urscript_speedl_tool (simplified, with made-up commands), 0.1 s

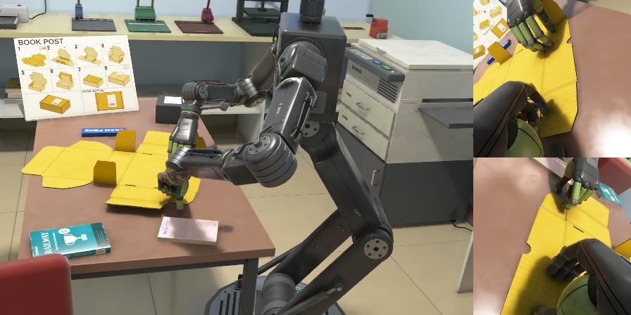R -95 746 1619, 4 100 0, -24 1 -97, 44, tips 15 16 124, 21 76 125, 4 75 124, -13 78 122, -28 80 110. L -107 764 1384, -4 99 11, 24 12 -96, 25, tips 16 -19 106, 17 -75 107, 6 -43 74, -10 -40 66, -22 -39 59. Base. Camera 762, 3 40 91, 100 -8 0

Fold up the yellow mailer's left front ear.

right: speedl(in_tool([0.000, 0.000, 0.000, 0.00, 0.00, 0.00]), a=5)
right: rq_move(129)
right: set_thumb([0.000, 0.000, 0.000])
right: set_index([0.000, 0.010, -0.005])
right: set_middle([0.000, 0.000, 0.000])
right: set_ring([0.000, 0.000, 0.000])
right: set_little([0.000, 0.000, 0.000])
left: speedl(in_tool([0.006, -0.019, 0.008, -0.08, -0.10, -0.17]), a=5)
left: rq_move(186)
left: set_thumb([0.000, 0.000, 0.000])
left: set_index([0.000, 0.000, 0.000])
left: set_middle([0.000, 0.000, 0.000])
left: set_ring([0.000, 0.000, 0.000])
left: set_little([0.000, 0.000, 0.000])
set_base([0.000, 0.000, 0.00])
